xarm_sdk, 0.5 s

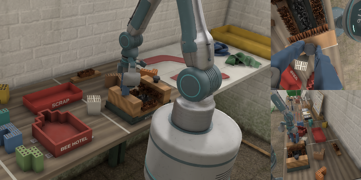R 373 39 131, 0 0 -100, -84 54 0, 35. Base. Camera -560 900 843, 62 -62 -48, -66 -75 11
arm.set_servo_cartesian([373.0, 39.4, 131.2, 179.9, 0.2, -122.4])
arm.set_gripper_position(334)
base.move(0.0, 0.0, 0.0)

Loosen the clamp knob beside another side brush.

arm.set_servo_cartesian([373.3, 18.3, 131.3, 179.8, 0.2, -53.5])
arm.set_gripper_position(232)
